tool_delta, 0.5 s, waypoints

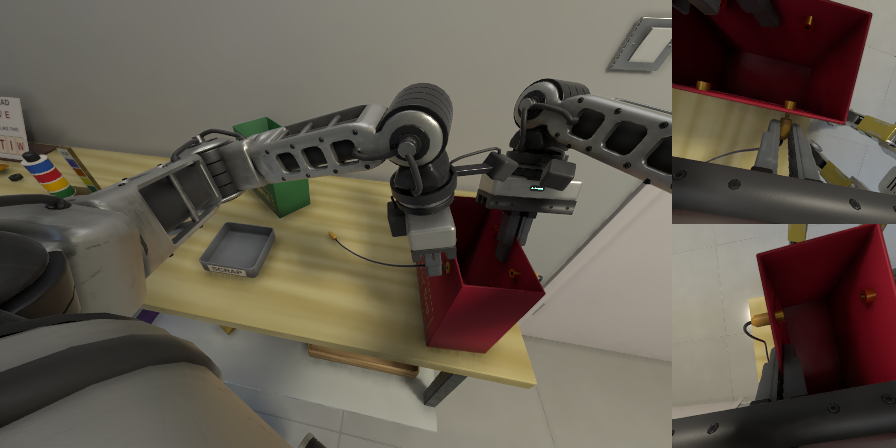R 267 314 266, -5 91 -41, -99 0 12, 3. L 140 303 237, 31 95 -4, -12 0 -99, 11. Base. Head 33 44. Camera 472, 0 69 72, 100 0 0

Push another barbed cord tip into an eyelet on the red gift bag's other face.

R500516500494500506497 L517500505500505500489 E500500
